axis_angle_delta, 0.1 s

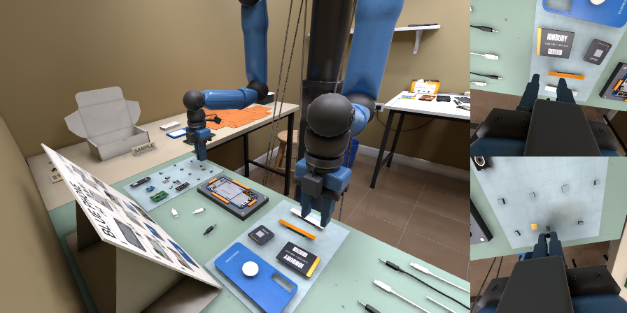R 372 -236 845, 0 0 -100, 1 -100 0, 8. L 451 282 903, 0 0 -100, 0 -100 0, 34. Base. Camera 834 442 1252, -61 -64 -46, -70 71 -6

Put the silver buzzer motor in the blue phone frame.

right position: 0.1 0.6 0.1; gripper: 0.6
base: 0.0 0.0 0.0
